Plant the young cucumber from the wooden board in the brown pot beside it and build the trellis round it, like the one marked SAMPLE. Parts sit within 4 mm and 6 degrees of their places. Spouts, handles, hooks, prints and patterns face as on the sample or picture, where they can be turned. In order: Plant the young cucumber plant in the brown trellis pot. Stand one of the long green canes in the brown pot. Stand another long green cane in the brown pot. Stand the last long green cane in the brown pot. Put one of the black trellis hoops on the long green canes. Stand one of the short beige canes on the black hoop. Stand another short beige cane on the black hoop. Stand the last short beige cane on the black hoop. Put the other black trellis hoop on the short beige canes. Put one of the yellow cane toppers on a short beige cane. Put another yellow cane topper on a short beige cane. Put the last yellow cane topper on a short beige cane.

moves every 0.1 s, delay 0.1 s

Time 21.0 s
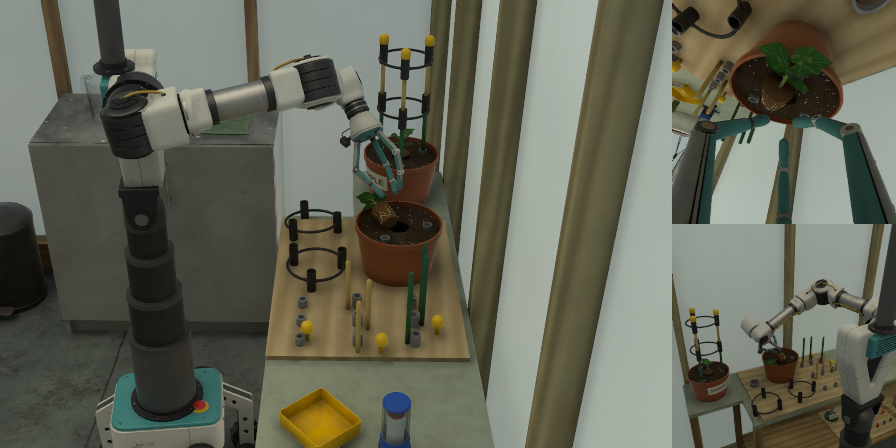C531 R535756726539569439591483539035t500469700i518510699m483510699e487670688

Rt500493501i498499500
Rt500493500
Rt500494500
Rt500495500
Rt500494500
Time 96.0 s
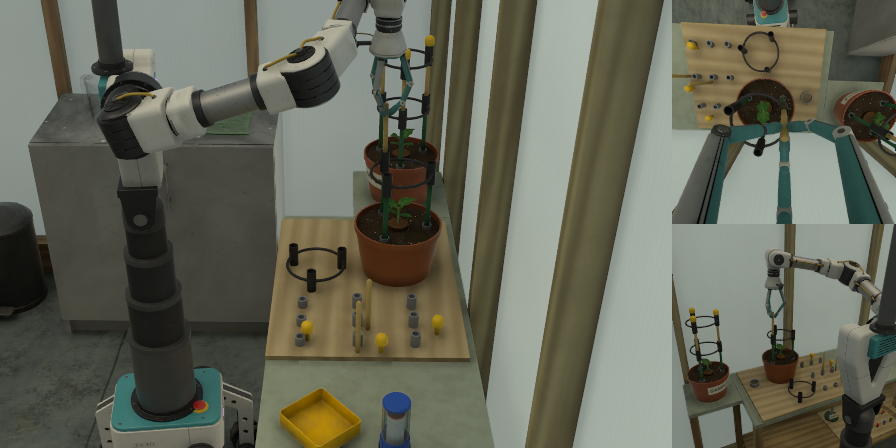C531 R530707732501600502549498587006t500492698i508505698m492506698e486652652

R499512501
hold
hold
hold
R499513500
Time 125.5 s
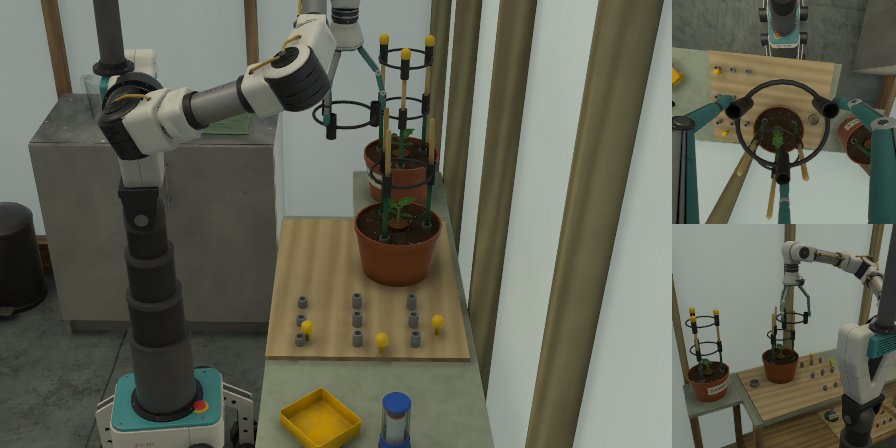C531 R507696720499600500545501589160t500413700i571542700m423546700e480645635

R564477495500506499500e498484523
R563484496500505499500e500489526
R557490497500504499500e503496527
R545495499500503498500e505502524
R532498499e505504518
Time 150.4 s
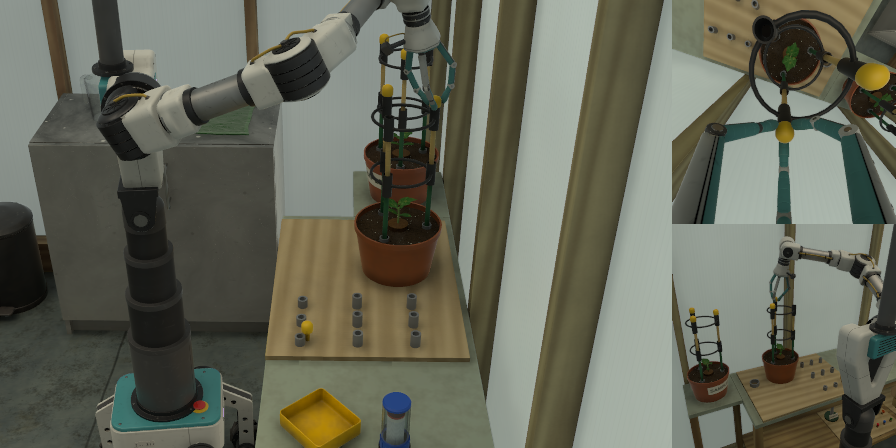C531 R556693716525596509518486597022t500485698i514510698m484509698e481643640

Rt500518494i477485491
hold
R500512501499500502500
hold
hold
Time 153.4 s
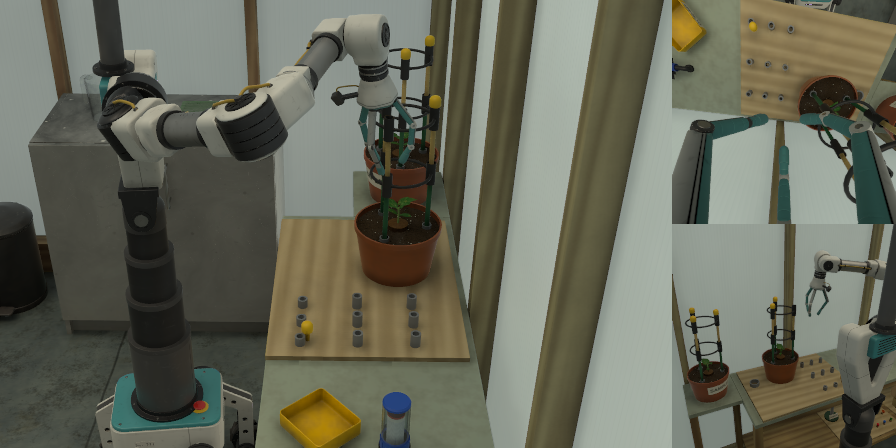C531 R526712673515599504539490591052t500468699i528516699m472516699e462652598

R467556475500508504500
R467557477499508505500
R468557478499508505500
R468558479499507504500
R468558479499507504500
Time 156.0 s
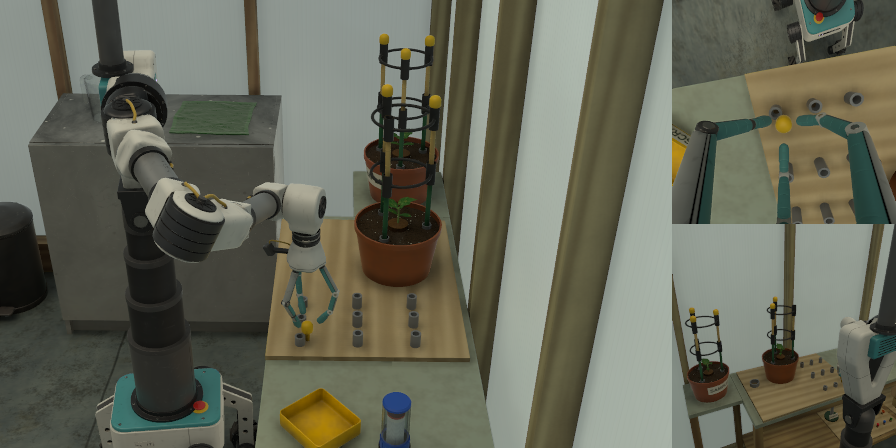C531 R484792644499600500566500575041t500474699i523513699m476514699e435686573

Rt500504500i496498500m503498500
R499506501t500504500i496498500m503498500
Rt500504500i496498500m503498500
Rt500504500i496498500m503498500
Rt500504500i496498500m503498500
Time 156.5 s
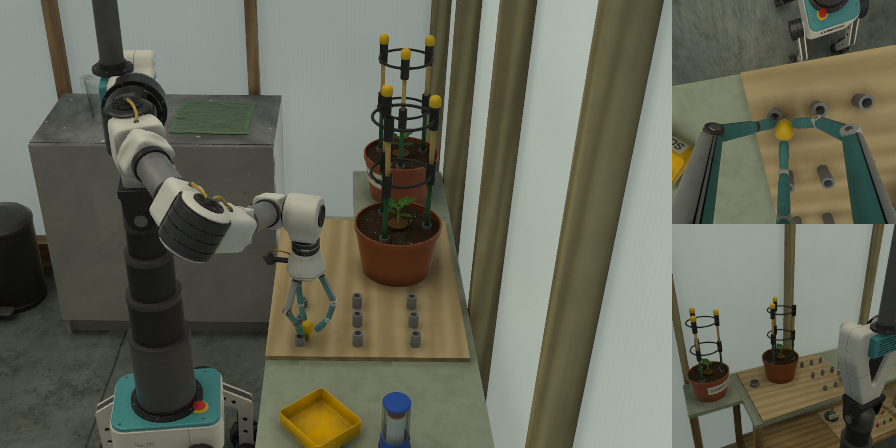C531 R484797644500600499566500576028t500481699i516510699m481511699e438687575

Rt500505500i496497500m503499500
Rt500499500i501500500m503498501
R499498501t500503499i496497498m504498499
R500492501t500507497i490494496m508495497
R501484502t500509497i489494496
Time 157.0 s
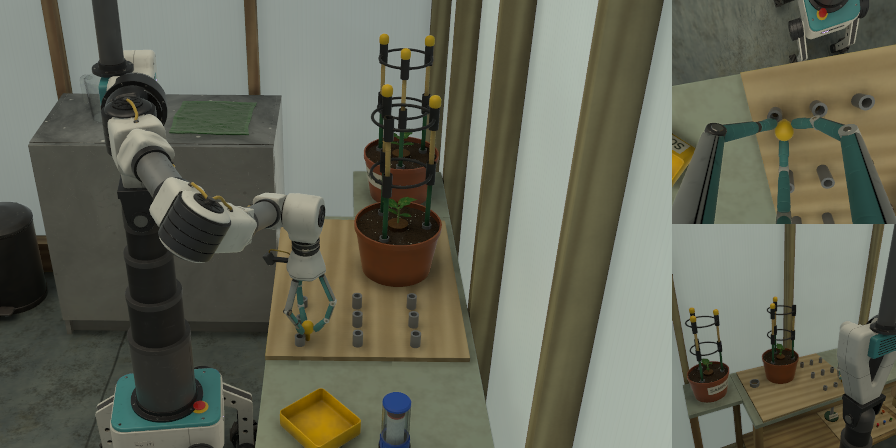C531 R484797644500600499566500576024t500483699i515509699m483510699e438687575

R504471505500499500500i490494497m508496497
R507459509500498500500t500507498m509495497
R511448513500497500500
R515440517500495500500
R518435521500493501500
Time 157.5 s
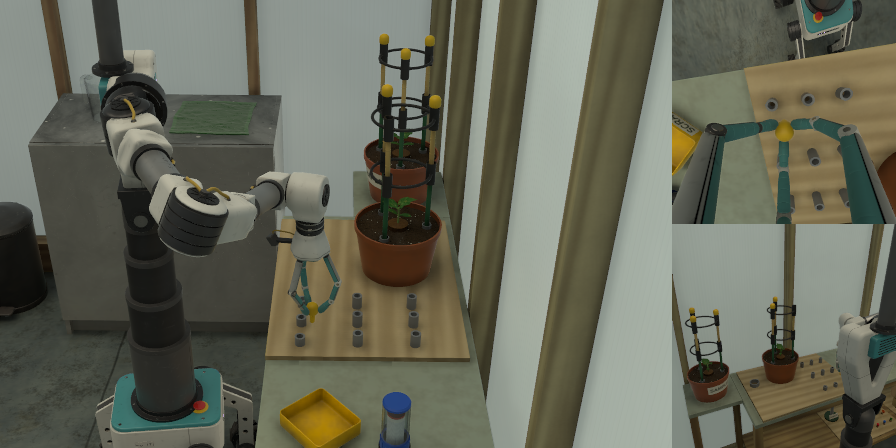C531 R487783647501600500564500577023t500484699i514509699m483510699e437684574

R520434523500492501500e517474510
R520434524500492501500e520470514
R520434525499492500500
R520434525499492500500
R520434526500492500500
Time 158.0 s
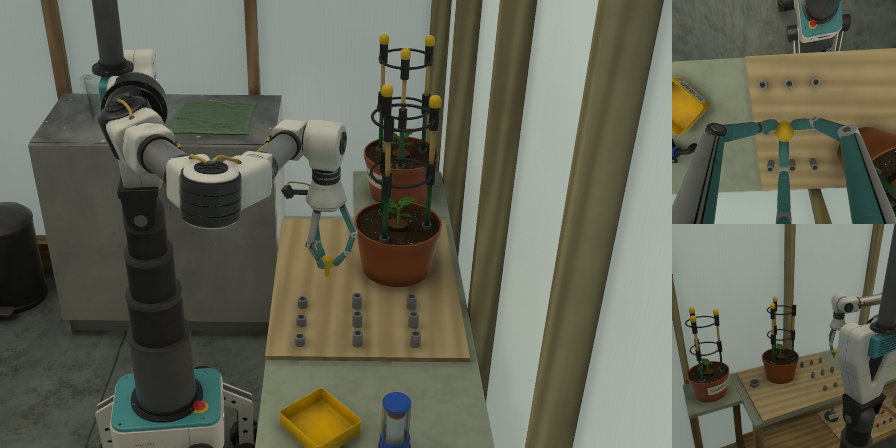C531 R495757655500600500555500583023t500484699i514509699m483510699e445674579

R520435527500492500500
R519435528500492500500
R519435529500492500500e519468524
R519435529500492500500e518467526
R519435530500492500500e518468528
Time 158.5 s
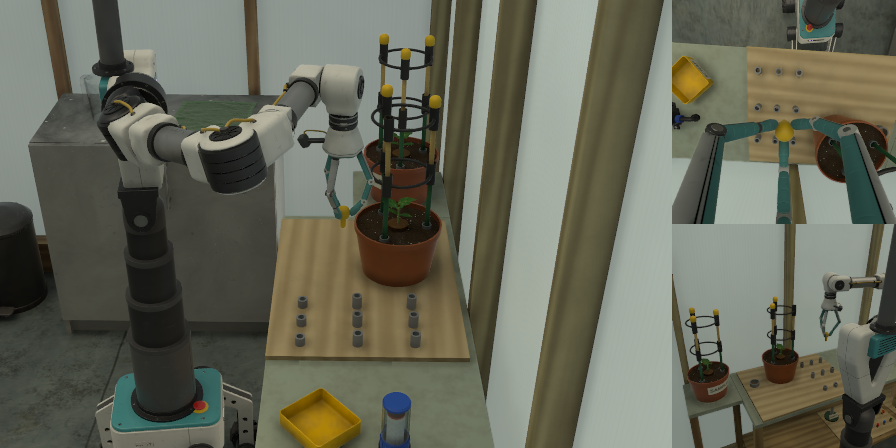C531 R504732665500600500546500589023t500484699i514509699m483510699e454662588

R519436531500492500500e518470530
R520437532500492500500e518470533
R520438533500492500500e517470536
R521439535500492500500
R522440537500492500500
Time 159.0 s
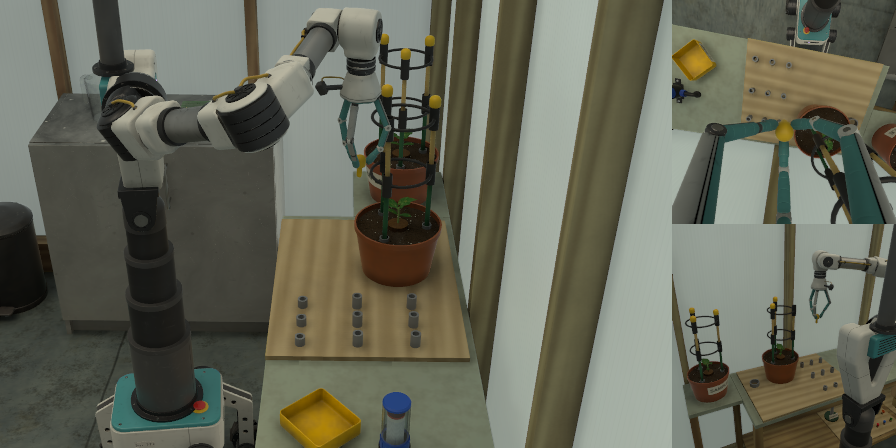C531 R513707677500600500536500593023t500484699i514509699m483510699e462648601

R524444540500492500500
R525448543500492499500
R526458544500494499500e517480551
R525468542500495499500e515484549
R521480535
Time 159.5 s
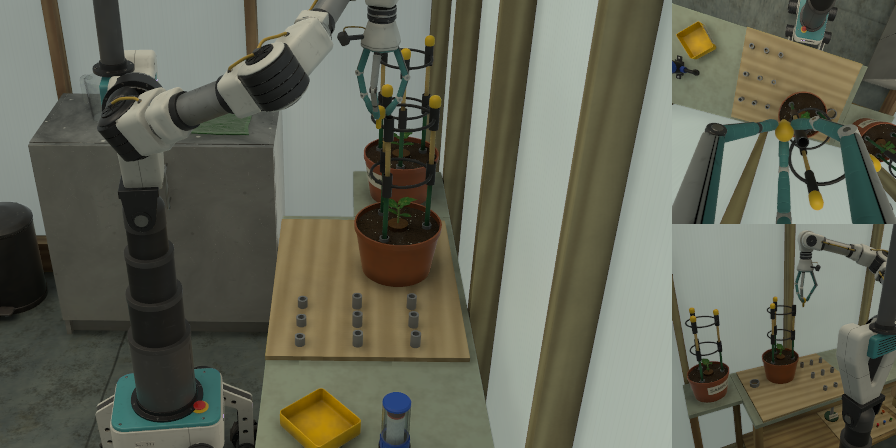C531 R524686693500600500526500597023t500484699i514509699m483510699e471638620

R516489527
R509494516500499500500
hold
R500498503
R499499502500500499500
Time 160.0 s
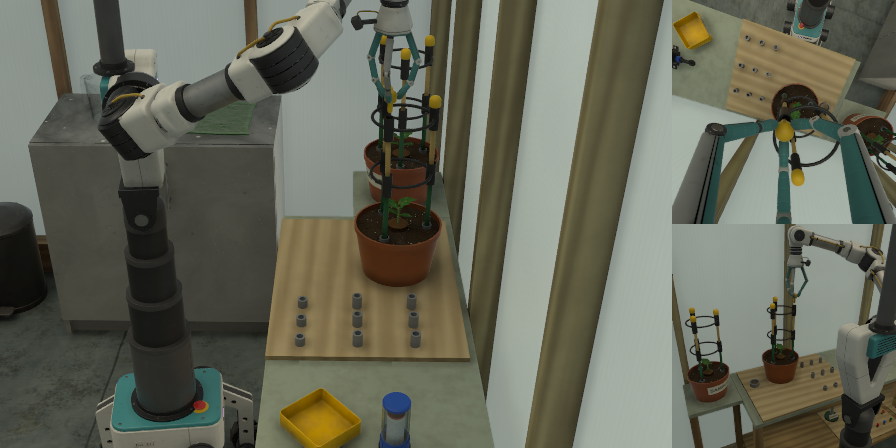C531 R530683701499600500524500597023t500484699i514509699m483510699e474635633

hold
hold
R498503501501500498500i489493496m512494496
R497508501502500498500t500509498i487492496m514492495
R496511501502500498500i487491495
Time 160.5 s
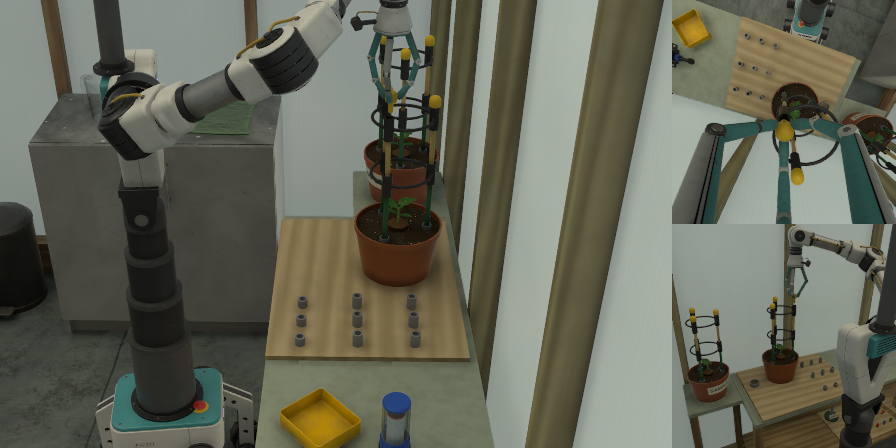C531 R530683702501600500524500597022t500484699i514509699m483510699e474635632

R497512501t500510497
R498511501
R498511501
R498511501
R498512501
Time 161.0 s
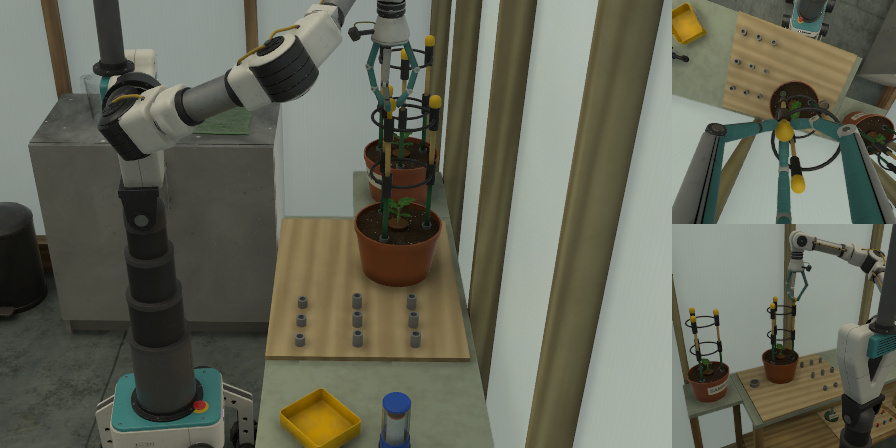C531 R529688701502600502524498597022t500484699i514509699m483509699e475638629

R499514501t500511497i484491494m516491494
R499516500t500513496i482490493m518490493
R499516500t500514495i480489492m520489492e500506493
R498514500
R499510501
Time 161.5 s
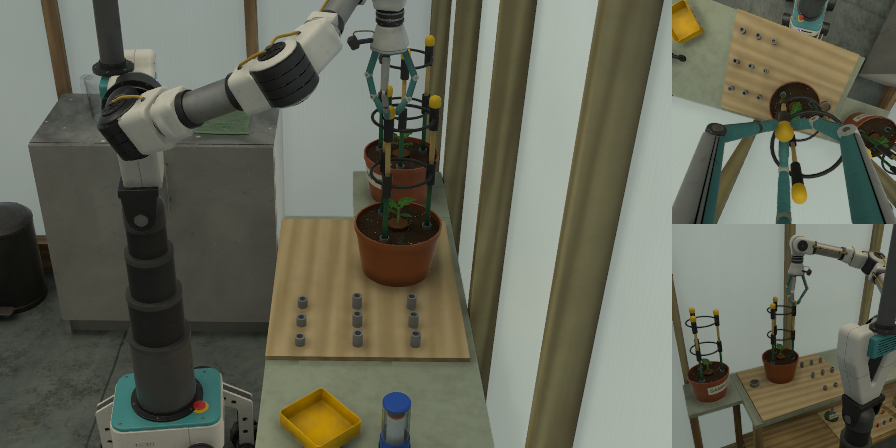C531 R529693701503600502523498597021t500485698i514509699m484509698e475640628

R499508501
hold
hold
R500511501t500516495i478487491m523487491
R500513501t500517495i477487491m524486490
Rt500518494i477486490m523487491
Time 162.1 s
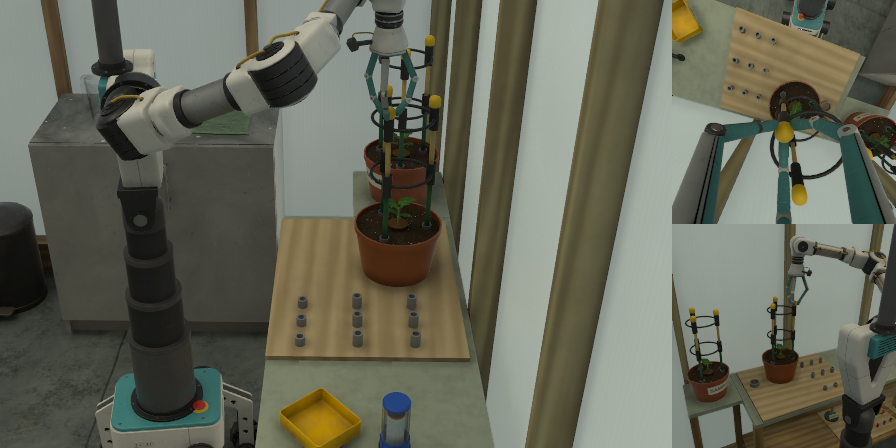C531 R529693701503600502524497597021t500485698i513508698m483509698e475640627

hold
Rt500518494
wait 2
R500509501t500509497i488493496m512493496
R500506501t500499500i500500501m500500501
R500502501i501500500m499500500
R499499501t500498500i501501500m499500500
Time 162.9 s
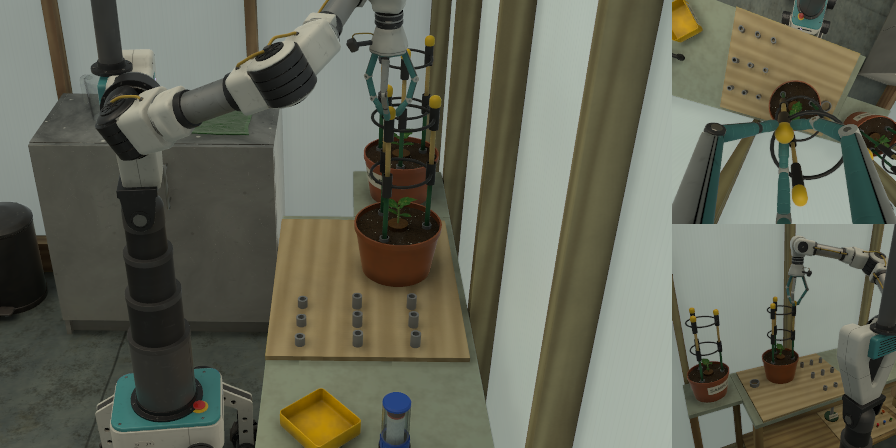C531 R529694701503600502524497597022t500485698i514509698m482510698e475640627

R498494501t500498500i501501499m499501499
R497493501t500498500i501501500m498501500
R497489501t500490501i508505501m493504501
R498484501t500484501i513508501m488507501
R496474501500500498500t500481501i517509501m484509501
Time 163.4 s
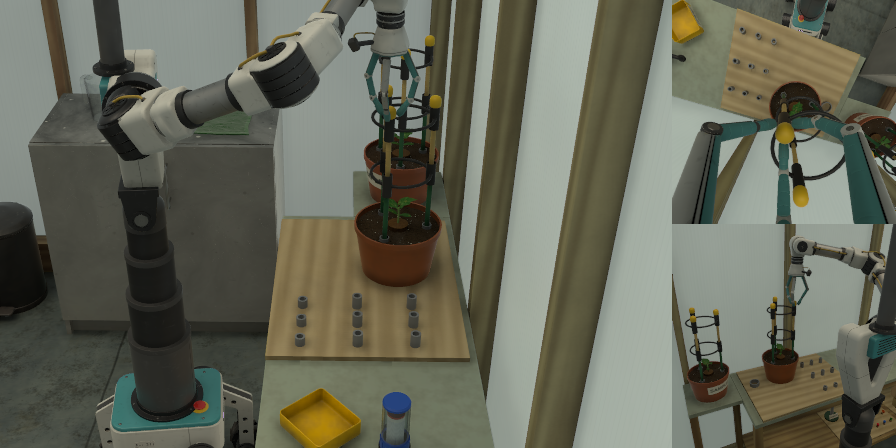C531 R529693701502600502524498597032t500479698i518511699m478512698e475640627

R493466500501500496500t500482500i517509500m484510500e491486497
R484461497502499491500t500482500i516509500m484510500e484483485
R475460495504499486500t500483500i516509500m485509500e476484470
R465463492506499481500t500483500i515509500m485509500e470488457
R458467490507500479500t500487500i512507500m489506500e466492451
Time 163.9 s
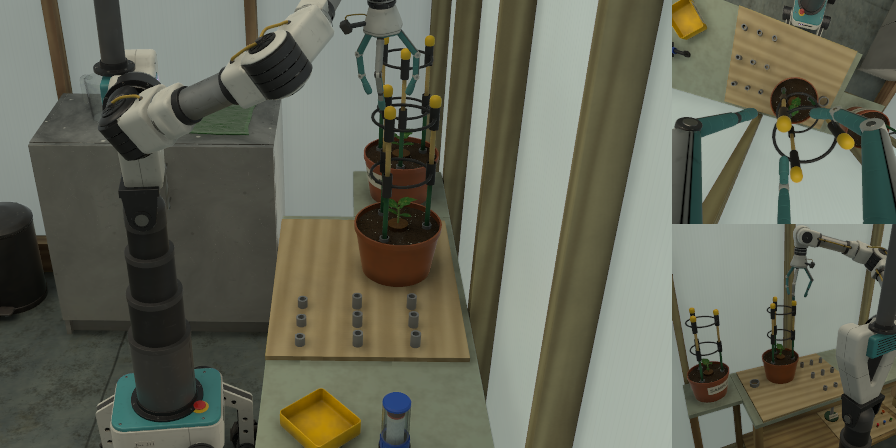C531 R526681701510599504523494597093t500448699i545526699m453527699e470634624

R454472490507500479500m495503500
R455476491506500480500
R461481493504499485500
R471486495503499490500
R482491498502500495500
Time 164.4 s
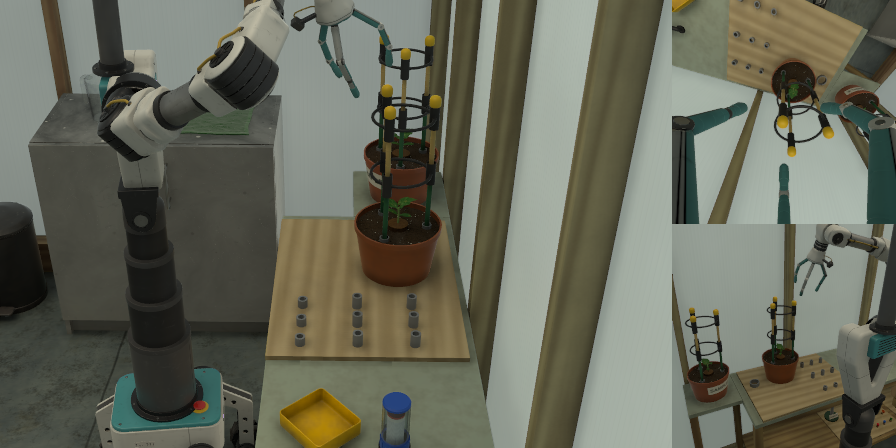C531 R512669697538592511519480596118t500435699i556533699m443533699e457632607

hold
R496498501500500499500
hold
hold
hold
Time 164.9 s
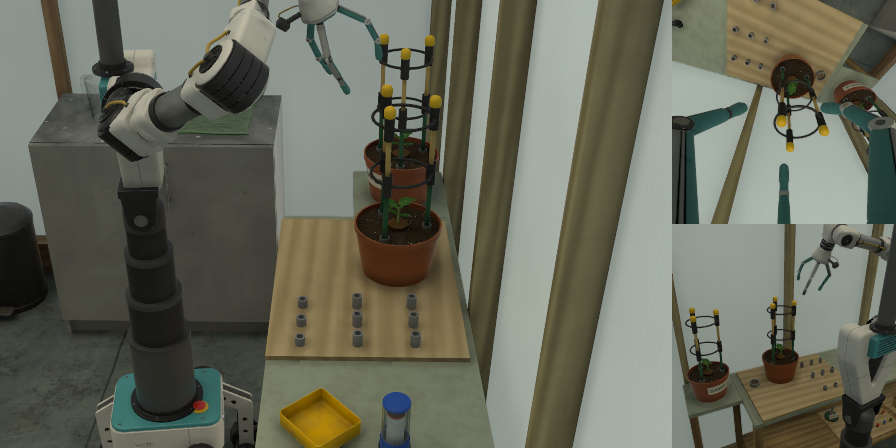C531 R508667696542590513517478596118t500435699i556533699m443533699e454632605

hold
hold
hold
hold
hold
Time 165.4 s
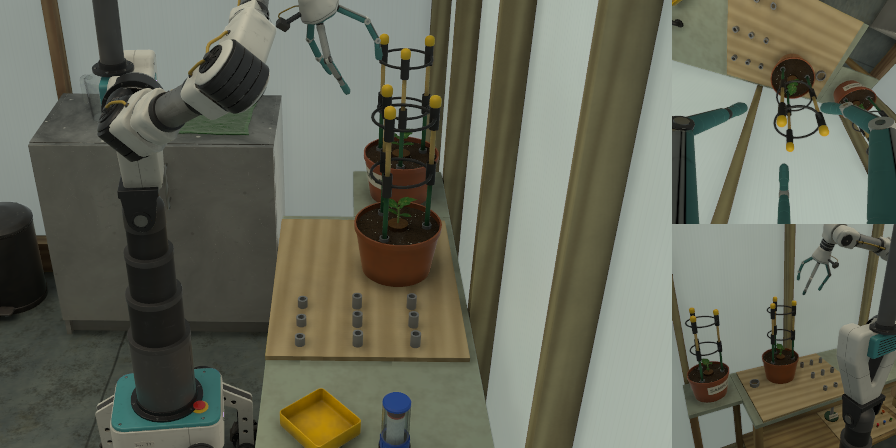C531 R508667696542590513517478596118t500435699i556533699m443533699e454632605

hold
hold
hold
hold
hold
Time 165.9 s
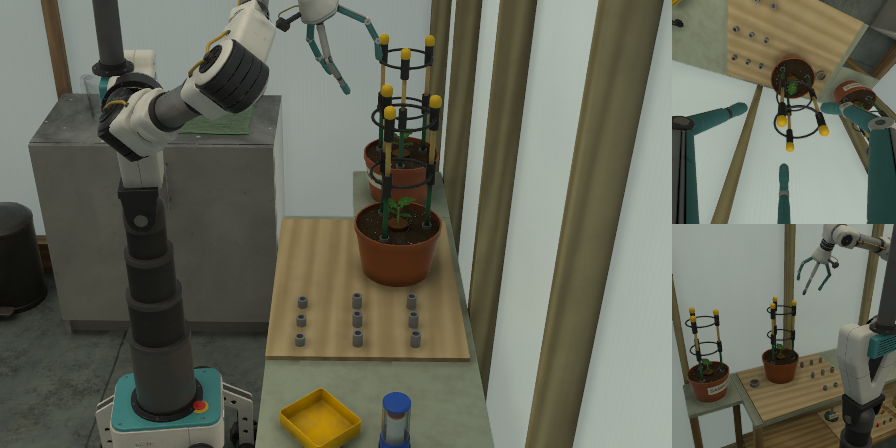C531 R508667696542590513517478596118t500435699i556533699m443533699e454632605

done
